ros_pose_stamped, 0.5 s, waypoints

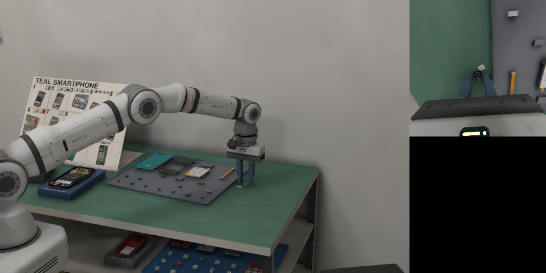R 695 -395 817, 0 0 -100, 5 100 0, 25. Base. Camera -952 -996 1539, 87 39 -31, 41 -91 -1
pose: {position: {x: 0.6945, y: -0.3950, z: 0.8168}, orientation: {x: 0.024, y: 1.000, z: 0.000, w: 0.000}}
gripper: {position: 0.0250}
base: {forward: 0.0000, left: 0.0000, turn_left: 0.000}

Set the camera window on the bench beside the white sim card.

pose: {position: {x: 0.6940, y: -0.3948, z: 0.8107}, orientation: {x: 0.024, y: 1.000, z: 0.000, w: 0.000}}
gripper: {position: 0.0160}
base: {forward: 0.0001, left: 0.0000, turn_left: 0.000}
